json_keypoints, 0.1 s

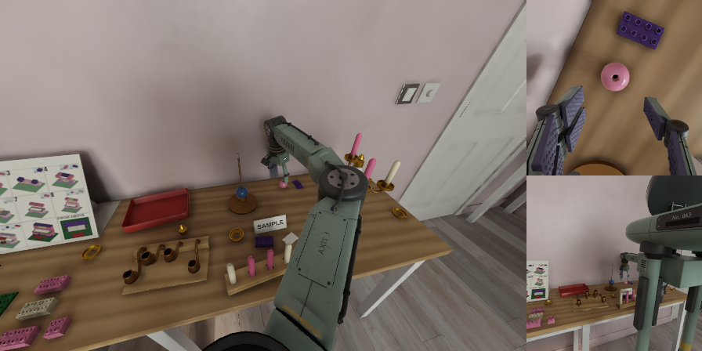R 859 -236 80, 7 -14 -99, -89 -47 0, 67. Base. Camera 241 -19 562, 78 -18 -59, -22 -98 0
{"arm": {"points": [849.9, -219.0, 198.9, 897.5, -216.0, 80.4, 820.2, -256.6, 80.5]}, "base": [0.0, 0.0, 0.000]}

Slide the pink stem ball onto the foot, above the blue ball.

{"arm": {"points": [849.0, -223.3, 193.8, 903.4, -230.5, 78.5, 827.6, -273.8, 78.5]}, "base": [0.1, 0.0, 0.000]}
